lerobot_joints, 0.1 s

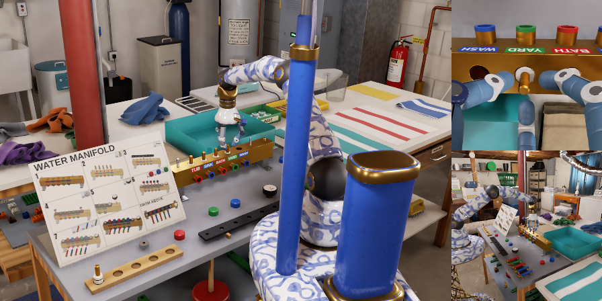R joints -1 48 23 67 -20 68 -61, 634 126 146, 3 -2 -100, 10 100 -2, 29, tips 0 -23 146, 20 11 147, -20 11 146. Torso joints 581. Base. Camera -935 529 856, 88 -22 -41, -24 -97 2
{"j1.pos": -0.6, "j2.pos": 48.0, "j3.pos": 23.1, "j4.pos": 66.5, "j5.pos": -20.1, "j6.pos": 67.7, "j7.pos": -60.5, "grip.pos": 21, "thumb_x.pos": 0.0, "thumb_y.pos": -22.7, "thumb_z.pos": 146.1, "index_x.pos": 19.6, "index_y.pos": 11.3, "index_z.pos": 146.7, "middle_x.pos": -19.6, "middle_y.pos": 11.0, "middle_z.pos": 146.2, "t1.pos": 581.1, "forward.pos": 0.0, "left.pos": 0.0, "turn_left.pos": 0.0}

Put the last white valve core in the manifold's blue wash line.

{"j1.pos": -1.0, "j2.pos": 43.6, "j3.pos": 25.1, "j4.pos": 71.0, "j5.pos": -20.2, "j6.pos": 68.1, "j7.pos": -57.4, "grip.pos": 21, "thumb_x.pos": 0.0, "thumb_y.pos": -22.1, "thumb_z.pos": 146.1, "index_x.pos": 19.7, "index_y.pos": 11.0, "index_z.pos": 146.8, "middle_x.pos": -19.8, "middle_y.pos": 11.0, "middle_z.pos": 146.1, "t1.pos": 580.1, "forward.pos": 0.1, "left.pos": 0.0, "turn_left.pos": 0.0}
